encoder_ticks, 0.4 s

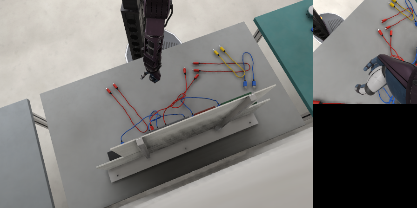R joints -20 110 -74 101 34 6 38, 58 -539 950, -56 -27 -78, 73 28 -62, 28, tips 13 12 104, 13 67 105, 6 37 62, -8 34 56, -18 33 50. Torso joints 822. Base. Camera 197 -1011 2058, -6 30 -95, 99 15 -2
1821,3300,1210,3196,2439,2119,2486,28,13,12,104,13,67,105,6,37,62,-8,34,56,-18,33,50,822,0,0,2048

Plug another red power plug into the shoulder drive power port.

1609,3269,1448,3032,2383,2476,2741,28,13,11,104,13,67,105,6,37,62,-8,34,55,-18,33,50,822,0,0,2048
